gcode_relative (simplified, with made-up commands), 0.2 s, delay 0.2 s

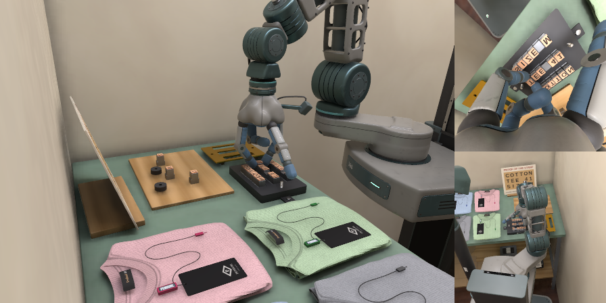R 435 11 43, -1 2 -100, 97 26 0, 13, tips 0 -16 158, 126 0 136, 0 16 157, 23 0 98. Base. Camera 650 702 353, -18 -91 -37, -98 19 2

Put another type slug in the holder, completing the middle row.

G91 G1 X0.0 Y0.0 Z0.0 A0.0 B0.0 C0.0 S30.8
M100 (thumb) 0.0 -2.8 -0.5
